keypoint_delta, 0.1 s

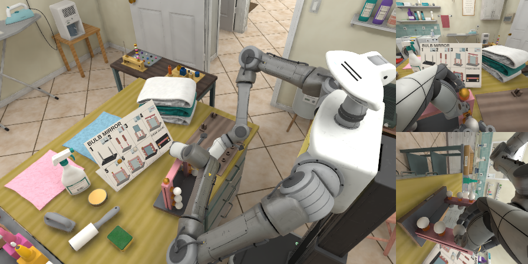R -7 941 730, -75 58 31, -38 0 -93, 24, tips 15 29 133, 26 69 135, 7 70 135, -11 46 60. L -66 910 750, 21 84 50, 92 0 -38, 24, tips 15 -30 134, 26 -70 135, 5 -70 135, -12 -47 60. Base. Camera 1120, 0 72 69, 100 1 0

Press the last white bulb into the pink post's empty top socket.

R498500501494500485505500514t498528490i497485495m499487495r500500500 L500501500486500506514500494t505458480i497523491m501522490 B500500500
